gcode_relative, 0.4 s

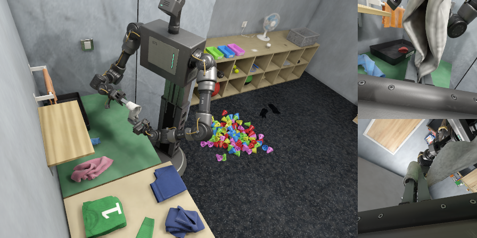R 390 -11 1150, 0 100 0, -51 0 -86, 4. L 370 -31 1004, 0 -100 0, -100 0 0, 4. Base. Camera 1132 701 2058, -65 -33 -69, -57 81 15

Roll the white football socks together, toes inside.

T1 G91 G1 X-0.5 Y0.3 Z0.2 A-0.2 B7.8 C0.0 S0.0
T2 G91 G1 X-1.8 Y-0.4 Z2.7 A0.0 B0.0 C0.0 S0.1
